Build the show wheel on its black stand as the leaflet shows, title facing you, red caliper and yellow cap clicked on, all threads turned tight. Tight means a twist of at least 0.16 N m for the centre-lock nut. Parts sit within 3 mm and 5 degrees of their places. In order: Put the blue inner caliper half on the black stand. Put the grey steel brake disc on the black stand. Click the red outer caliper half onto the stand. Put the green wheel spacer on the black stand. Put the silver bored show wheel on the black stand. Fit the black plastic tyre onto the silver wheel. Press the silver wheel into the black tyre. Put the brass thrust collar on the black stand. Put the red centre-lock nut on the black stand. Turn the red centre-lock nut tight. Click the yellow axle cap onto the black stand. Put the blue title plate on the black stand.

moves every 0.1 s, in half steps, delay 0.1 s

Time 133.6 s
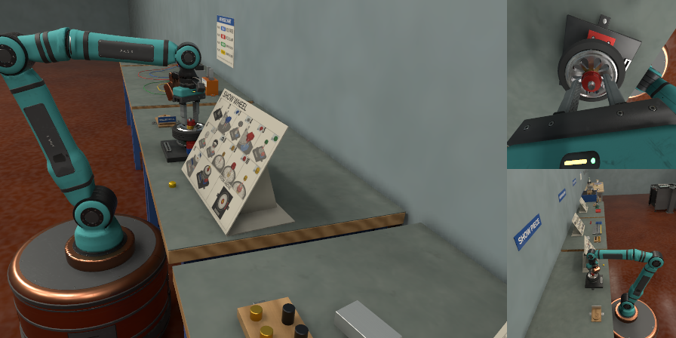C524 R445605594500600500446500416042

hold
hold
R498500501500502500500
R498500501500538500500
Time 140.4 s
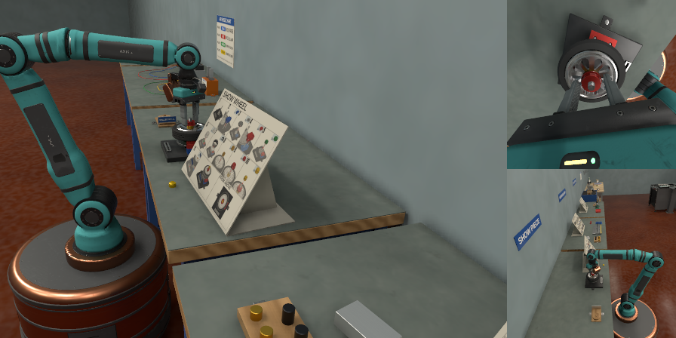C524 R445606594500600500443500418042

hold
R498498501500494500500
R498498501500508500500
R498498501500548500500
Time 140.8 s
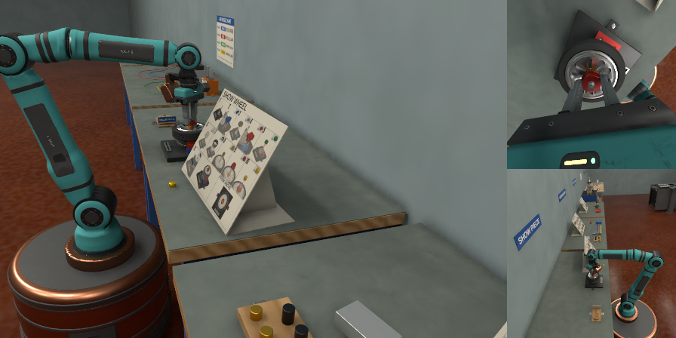C524 R445606594500600500453500412032

R498498501500592500500
R498498501500626500500
R498498501500642500500
R499498502500646500500
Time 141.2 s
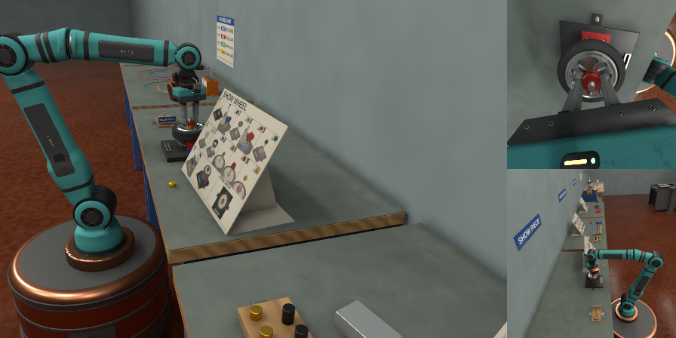C524 R445606594500600500417500444032

R499498502500646500500
R499498502500646500500
R498498502500644498500
R498498500500646498500
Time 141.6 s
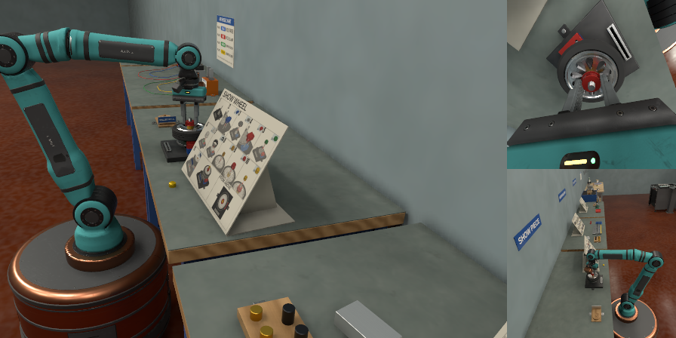C524 R445606594500600500402500522032

R498498501500648500500
R498498501500648500500
R499498501500648500500
R499498502500646500500
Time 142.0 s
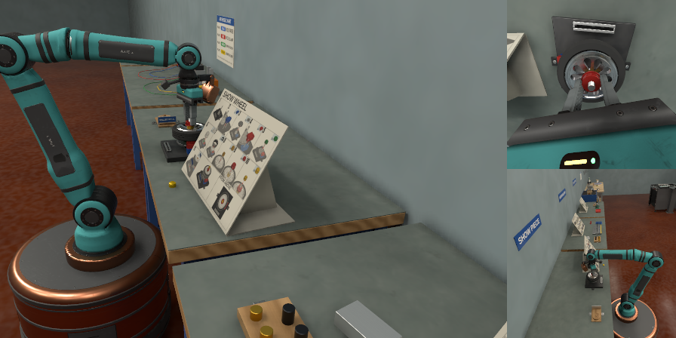C524 R445606594500600500449500586032

R499498502500648500500
R498498501500648500500
R498498502500648500500
R498498500500646500500
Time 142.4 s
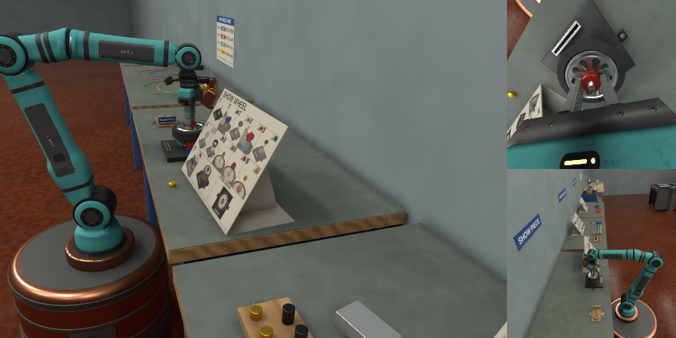C524 R445606594500600500528500596032

R498498501500646500500
R498498501500644500500
R499498501500646500500
R499498502500648500500
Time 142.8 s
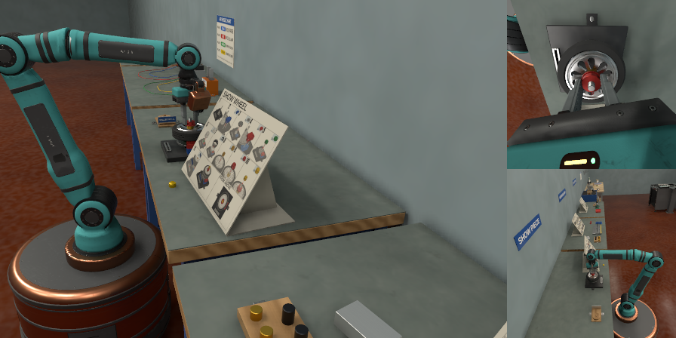C524 R445606594500600500589500546032

R499498502500648500500
R498498502500646500500
R498498502500628500500
R499498502500588500500
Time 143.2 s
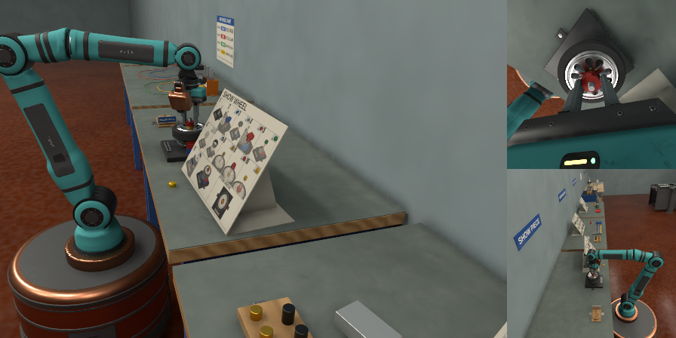C524 R445606594500600500595500467032

hold
R498498501
hold
hold
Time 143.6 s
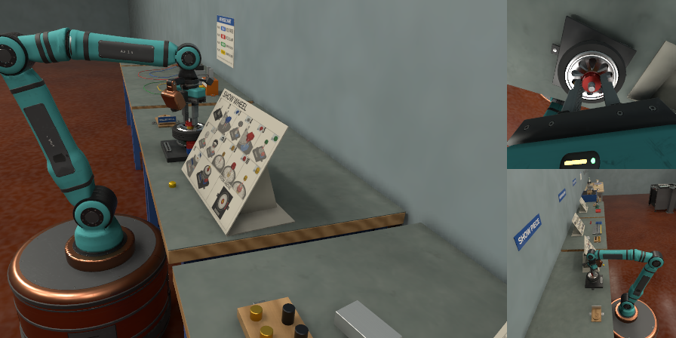C524 R446606594500600500582500443033

R497498500500518500500
R497498500500532500500
R497498500500530500500
R498498501500520500500
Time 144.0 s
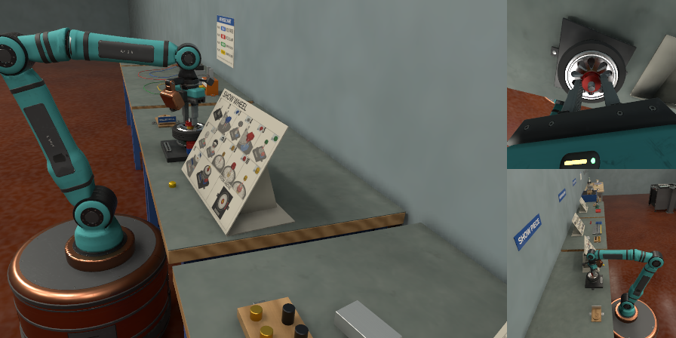C524 R445606594500600500576500435033

hold
hold
hold
hold
R499498501500534500500
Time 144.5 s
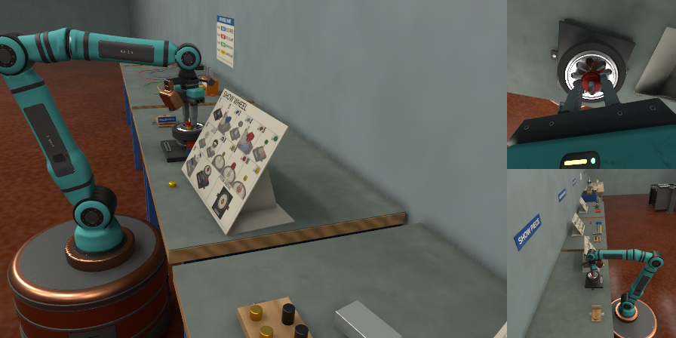C524 R445606594500600500572500431033

R499498501500564500500
R499498501500564500500
R497498500500540500500
hold
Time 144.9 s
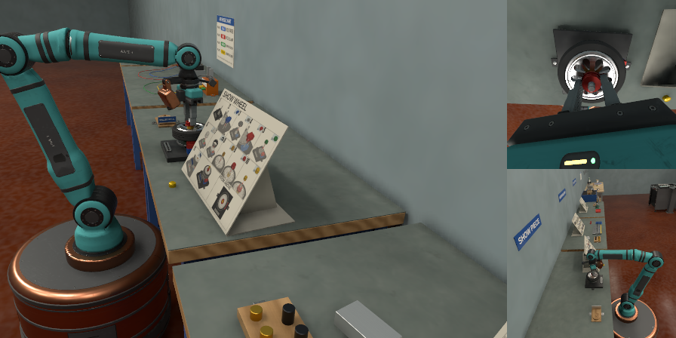C524 R446606594500600500554500416033

R497498501500508500500
hold
hold
hold
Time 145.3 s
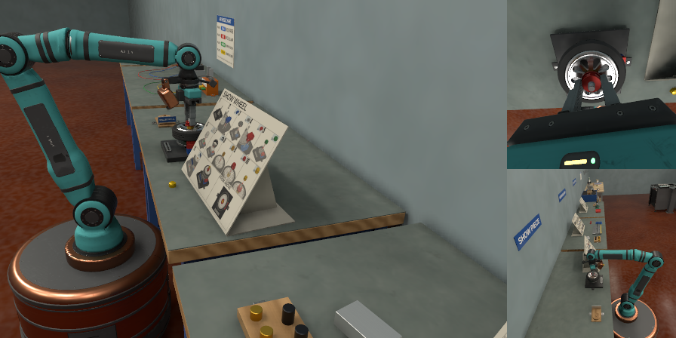C524 R445606594500600500548500412033

R497498501500502500514
hold
hold
hold
R500482500
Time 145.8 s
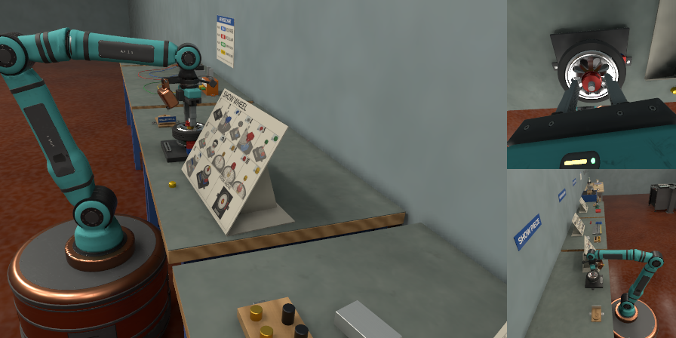C524 R445606594500600500547500412047

R498452499
R498430478500492500500
R496426444500478500500
R495446406500466500497
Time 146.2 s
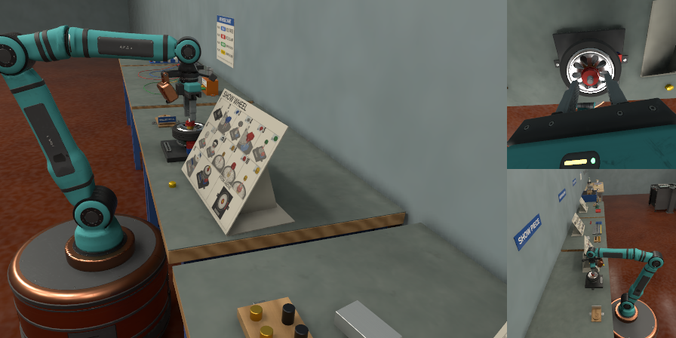C524 R445599592500600500549500413047

R493472382500456500500
R492498370498452499500
R491514366498450499500
R492526363497450500500
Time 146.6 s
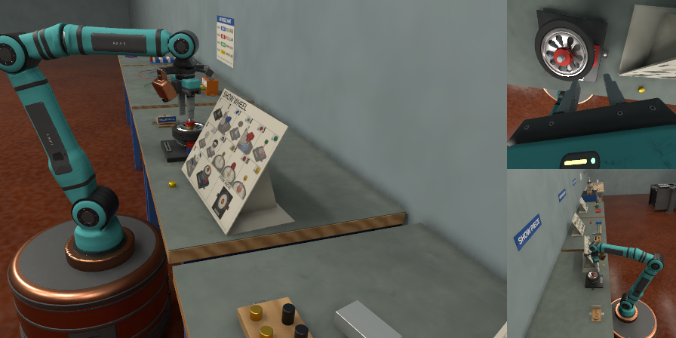C524 R445595574500600501568501427044

R493536363497450500500
R494542362497450500500
R493548362497450500500
R492554364497452499500
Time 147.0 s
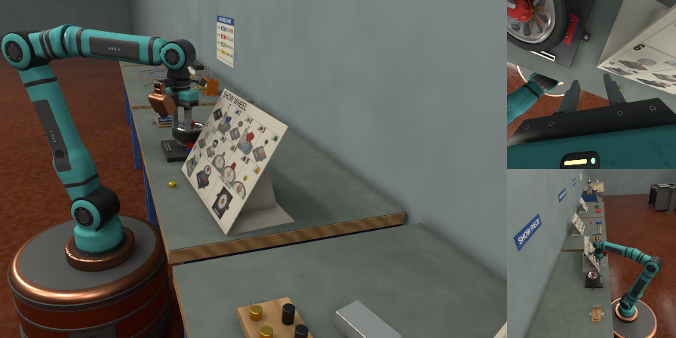C524 R444600552500600502586501448044

R492562367496452500500
R492570371496454500500
R493580378496456500500
R494582397497462499500
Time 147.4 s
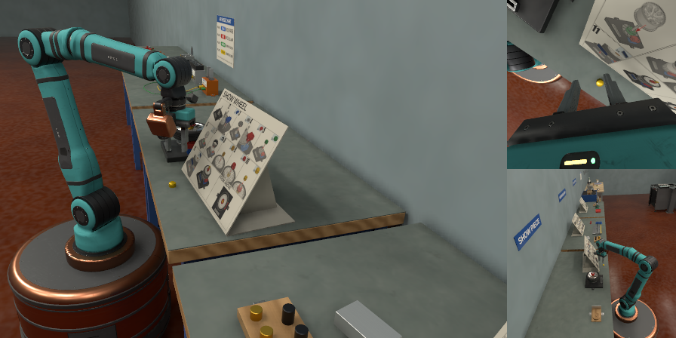C524 R444610531500600501596500472044

R493582423498472499500
R495566454498482500500
R496542476
R497518492498496500500
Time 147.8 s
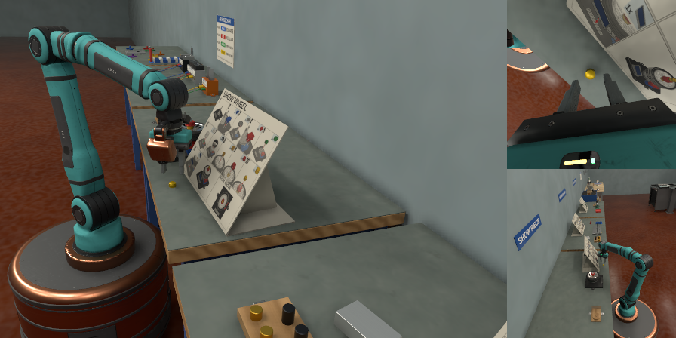C524 R443623519500600501599500488044

R500504498
hold
hold
hold
R495516505
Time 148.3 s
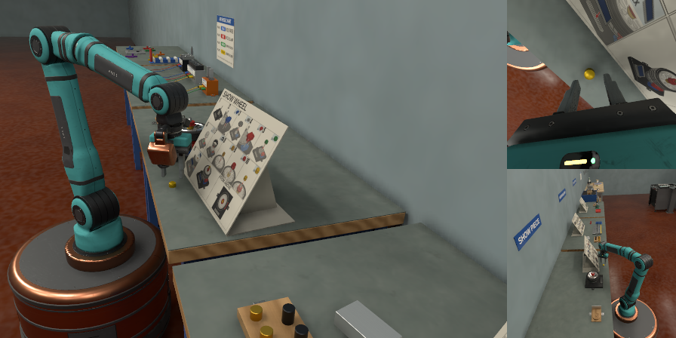C524 R443624519500600500599500488044

R493532509
R493544509
R495542505
R496530502
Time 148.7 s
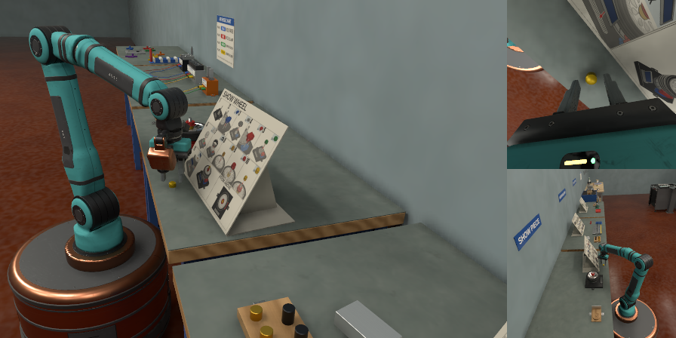C524 R442629519500600500599500488044

hold
hold
R500498500500500500466
hold
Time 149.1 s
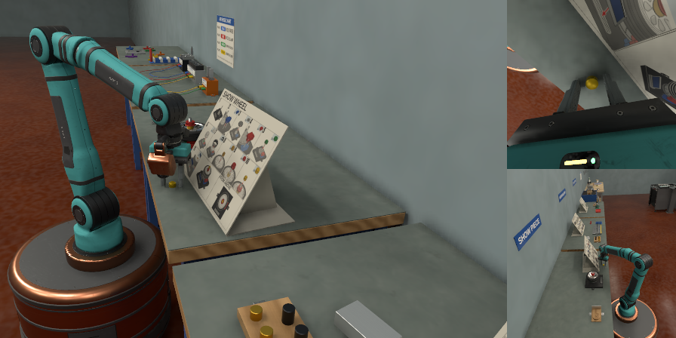C524 R442632520500600500599500488044

hold
hold
R498496502
R498482502
R498464502
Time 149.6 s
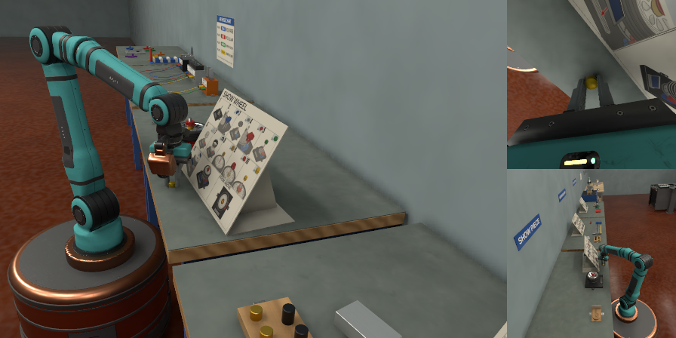C524 R442632519500600500599500488021

R498450500
R498448500
R498462500
hold
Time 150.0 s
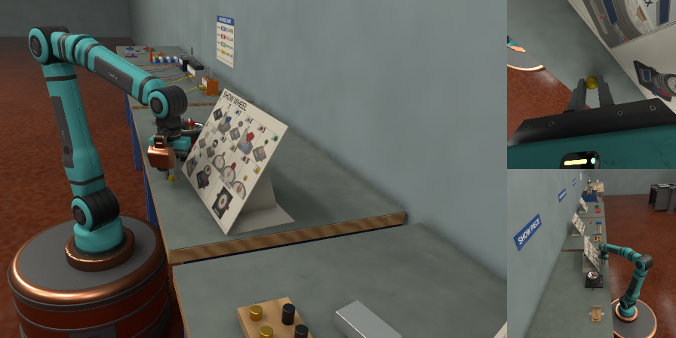C524 R442626520500600500599500488021

hold
R498496502
hold
hold
R500466514500494500500
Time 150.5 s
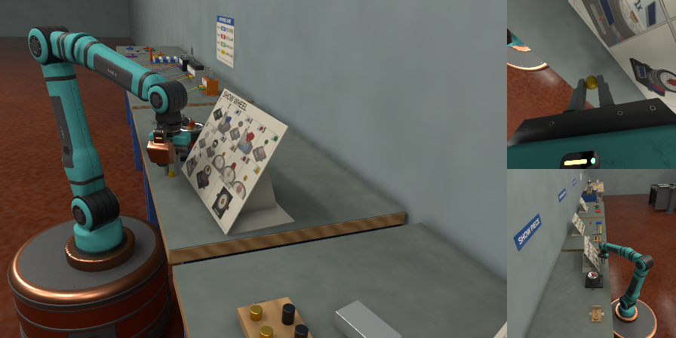C524 R442623520500600500599500488021

R500436532500488500500
R501408560500478500500
R502402584500470500500
R503406606500462500500
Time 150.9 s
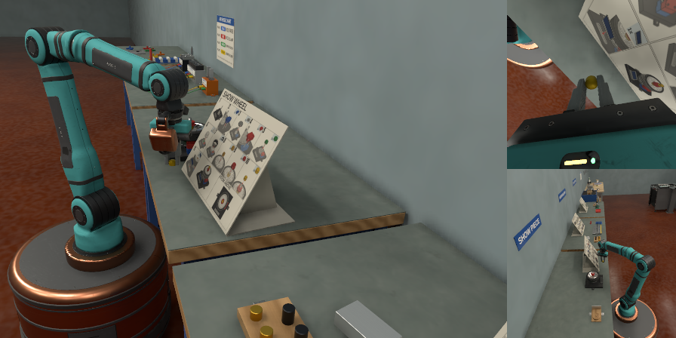C524 R442614525500600500600500496021

R502412618502456500500
R504420626502452500500
R504426631502450500500
R505434632502450500500
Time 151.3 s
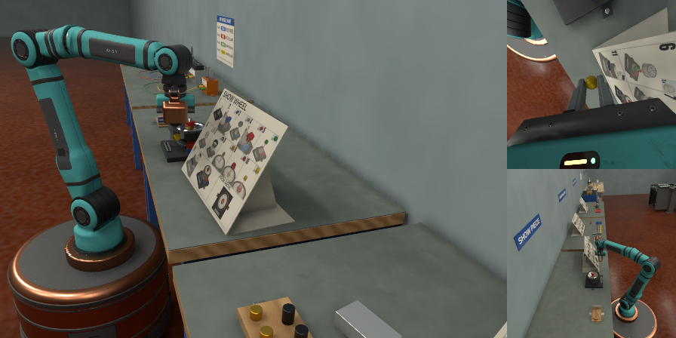C524 R443600543500600499598500519021

R503440634502450500500
R504448635503450499500
R503456636503448499500
R504468637503448499500
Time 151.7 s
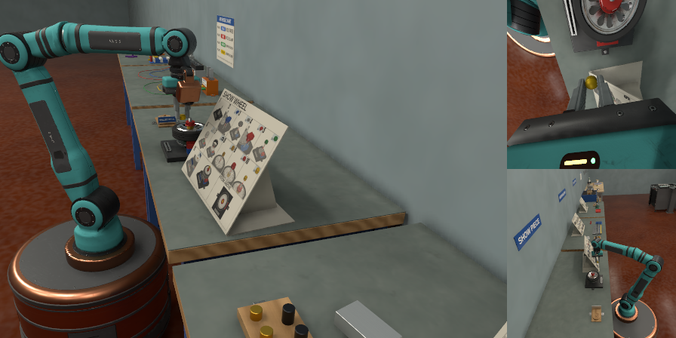C524 R444591565500600499589501546021

R504482635502450501500
R503510629503452502500
R504536616503456502500
R501556584503470500500
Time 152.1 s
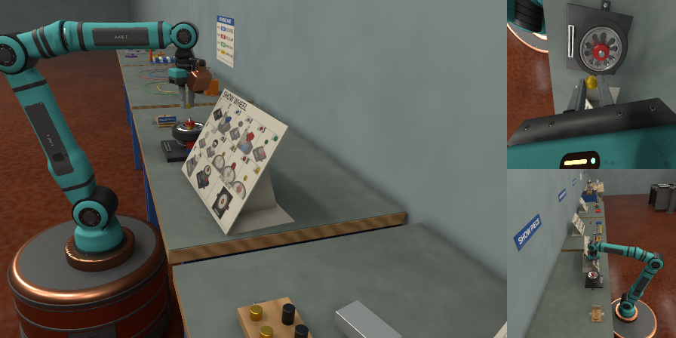C524 R445590588499600499571501570021

R500560548503482500500
R499546520
hold
hold
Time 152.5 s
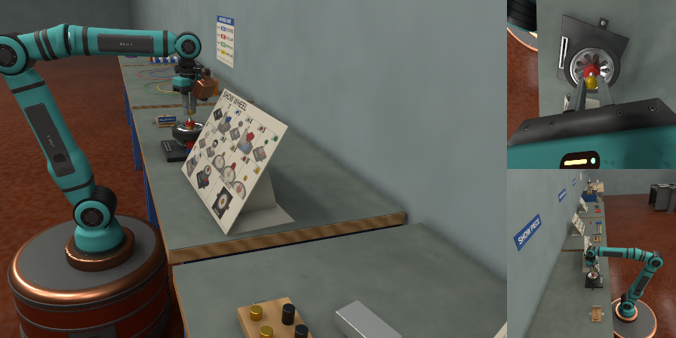C524 R445598594499600500565500576021

hold
hold
R498504501
R498508501499500498500
R498516501
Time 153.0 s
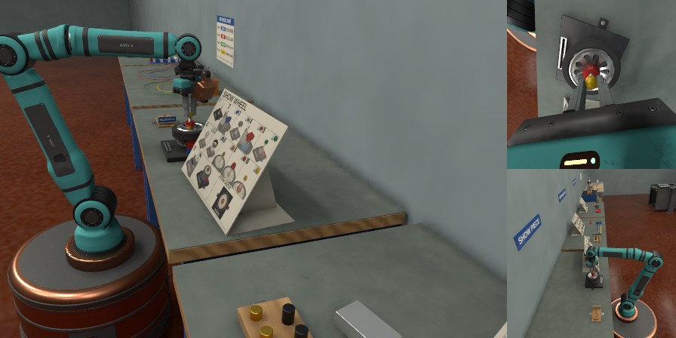C524 R445599594499600500565500576021

R497520500
R497524500
R497524500
R498518501
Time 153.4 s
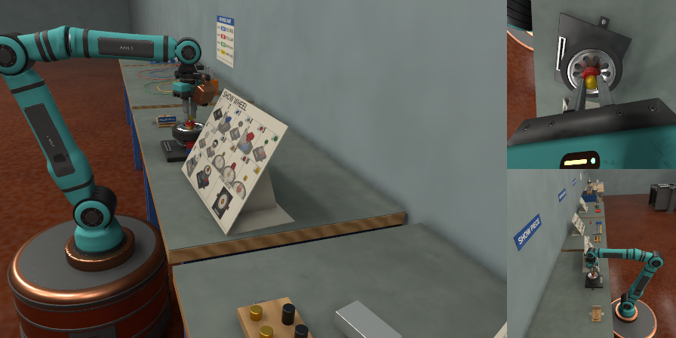C524 R445602594500600500565500576021

R498512501
R498502501
R498492501
R498490501
hold
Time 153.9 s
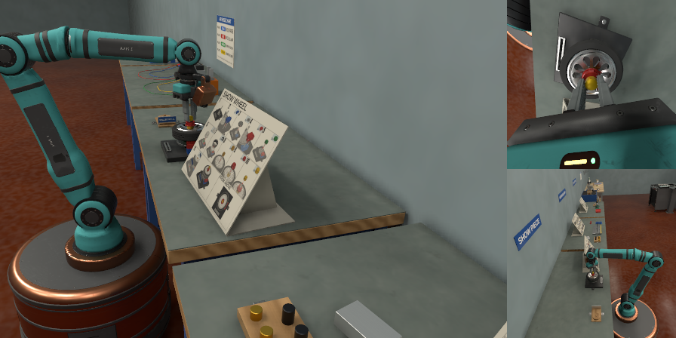C524 R445602594500600500565500576021

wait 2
R498488501500500500515
hold
R498492501
hold
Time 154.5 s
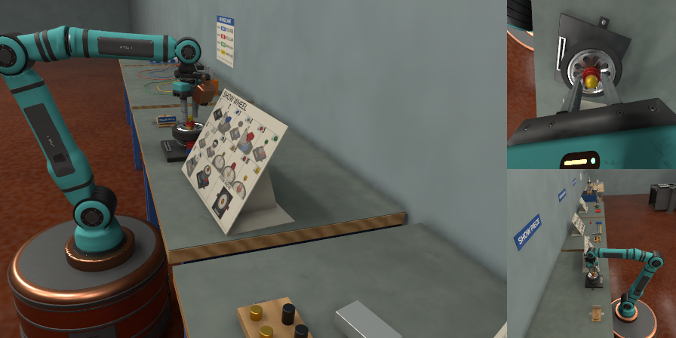C524 R445601594500600500565500576036

R495486507501498502500
R490460522501494502500
R481448548504482505500
R466458581506470508500
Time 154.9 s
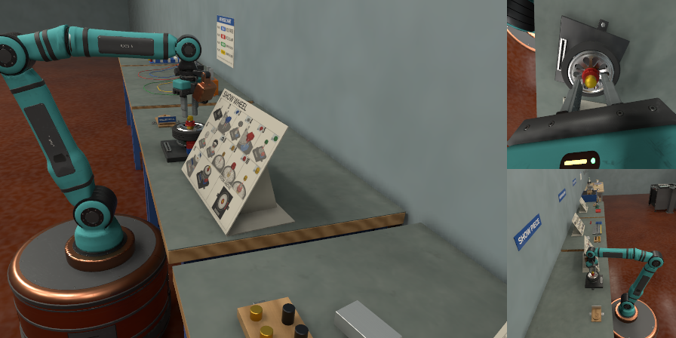C524 R445598595499600500564500577036

R457478606508460514490
R450496621509454516500
R450506628509452518500
R447512631510450517500
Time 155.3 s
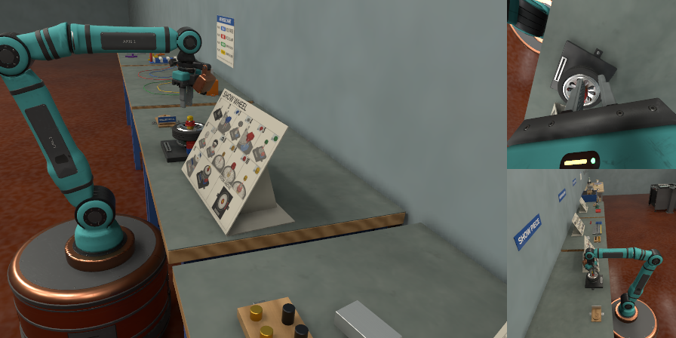C524 R439595612492600503546501589026

R447516630509450518500
R445520627507450519500
R446524628506450519500
R446528626505450519500
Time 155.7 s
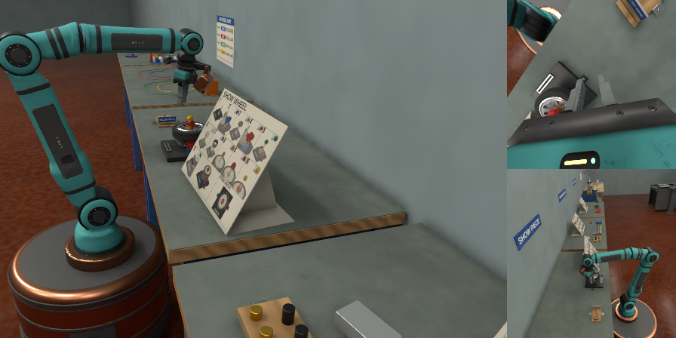C524 R431597632482598503520501598026

R446534627503450520500
R448538626502452518500
R447546623498452518500
R449554622499452518500
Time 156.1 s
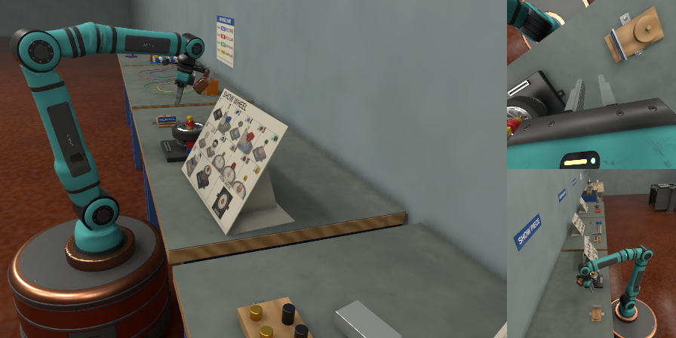C524 R423603652472596497493501600026

R454564608498456518500
R465568585500466514500
R474558555500478510500
R485538529
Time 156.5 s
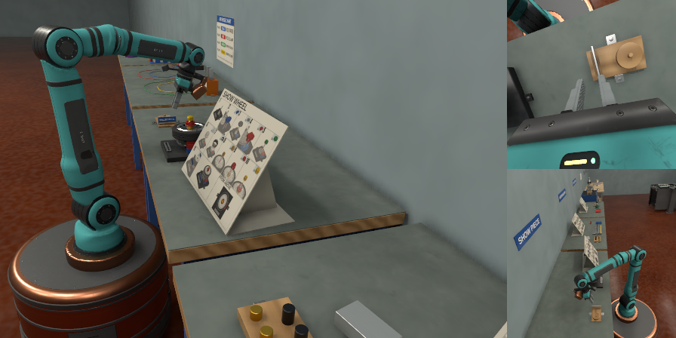C524 R416614669465593488469501595026

hold
hold
hold
hold
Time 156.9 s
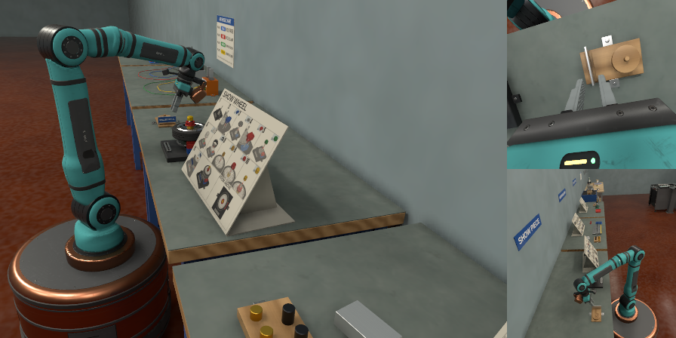C524 R415616671464593488467500594026

hold
hold
R496498499
R497498497
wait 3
R496518499
R496538499
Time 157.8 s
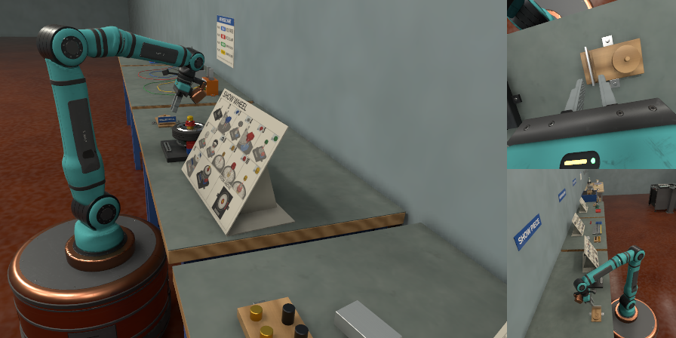C524 R415616670464593488467500594026

R496552499
R498550499
R496534499
hold
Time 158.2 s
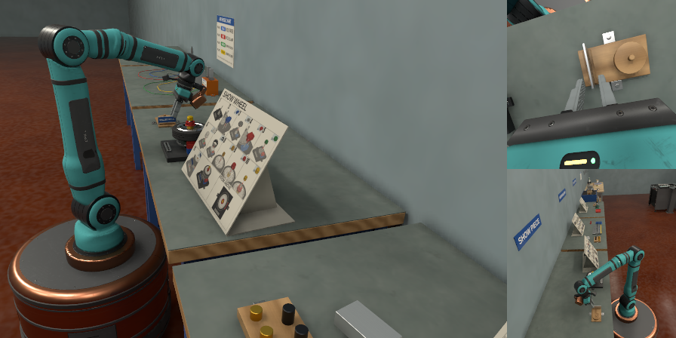C524 R415623670464593487467500594026

hold
R498498499501500498474
R498498499
hold
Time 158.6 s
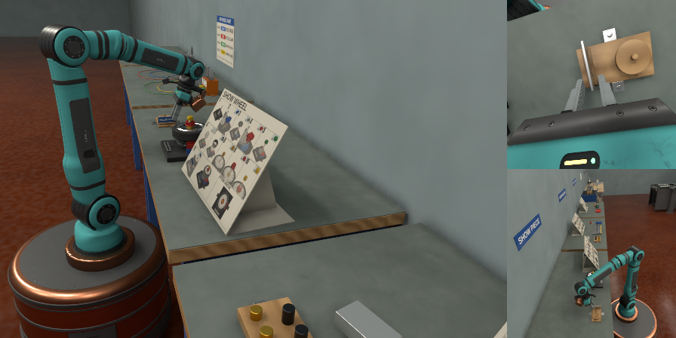C524 R415625670464593488467500594023

hold
R498496499
R498482499
R498464499
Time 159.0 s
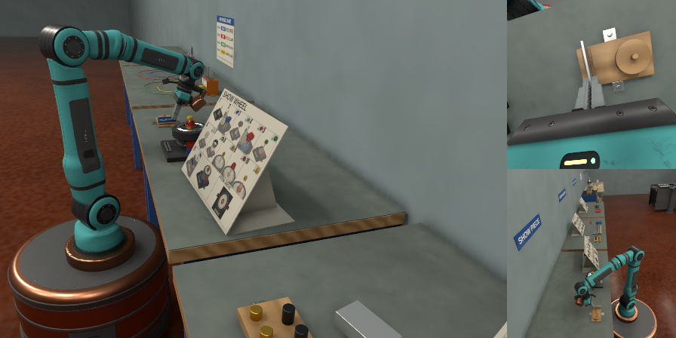C524 R415625670465593488467500594003

R498450499
R496446499
R497460501
hold
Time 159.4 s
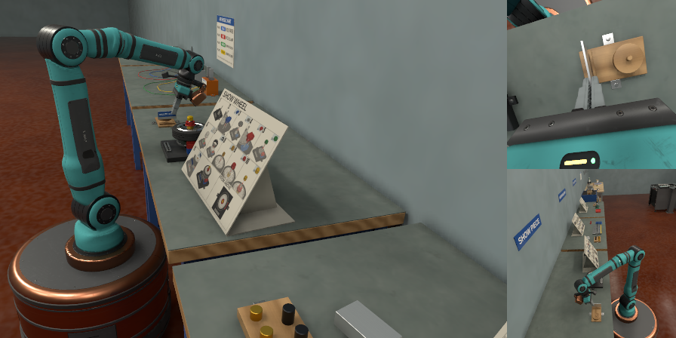C524 R415618670465593488467500594003

hold
hold
hold
R499476478500510500500
R501456456500522500500
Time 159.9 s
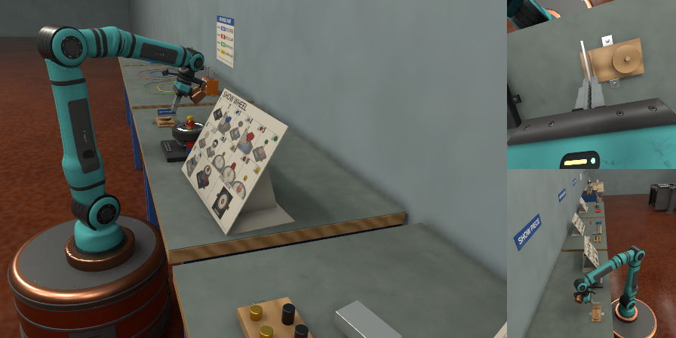C524 R415617671465593488467500594003

R505442430500534500500
R505442414500542500500
R509452407498548500500
R508458402498550500500
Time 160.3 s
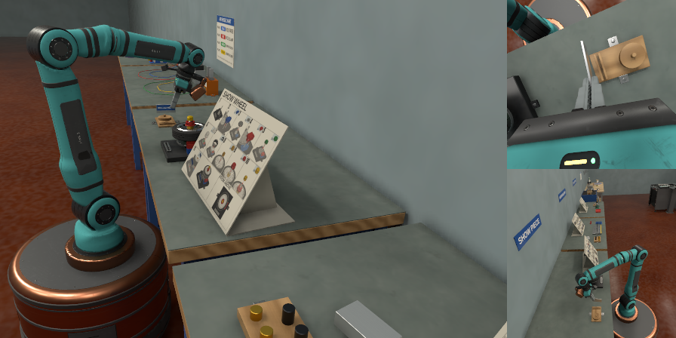C524 R416610662463593494482500598003

R509462400498550500500
R508466400500548500500
R509470402500548500500
R510474401498548500500
